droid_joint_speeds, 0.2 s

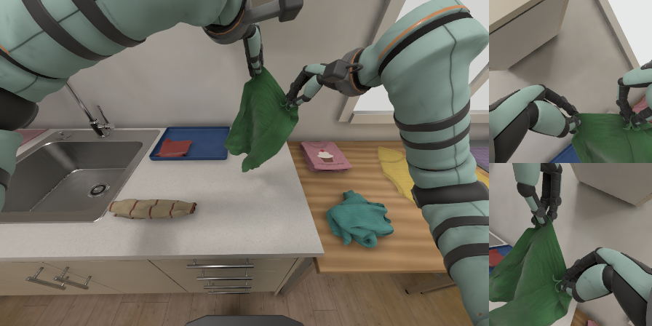R joints 73 45 -14 119 94 -117 98, 510 -106 1213, 27 41 -87, 94 10 34, 0, tips 13 38 102, 18 47 105, 5 47 106. L joints 115 45 -56 102 94 -102 112, 513 -25 1279, 34 -27 -90, -93 8 -37, 0, tips 16 -39 102, 19 -47 106, 4 -34 102. Torso joints 234. Base. Head 0 35. Camera 154 -1 1364, 73 0 -68, 0 -100 0

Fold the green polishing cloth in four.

[-0.02, -0.02, 0.02, 0.00, -0.03, 0.03, -0.02, 1.00, -0.011, -0.107, 0.065, 0.003, 0.070, 0.042, -0.002, 0.044, 0.022, 0.01, -0.02, 0.00, -0.03, 0.01, -0.01, 0.00, 1.00, 0.000, 0.000, 0.000, 0.000, 0.000, 0.000, 0.000, 0.000, 0.000, 0.000, 0.000, 0.000, 0.00, 0.00, 0.00]
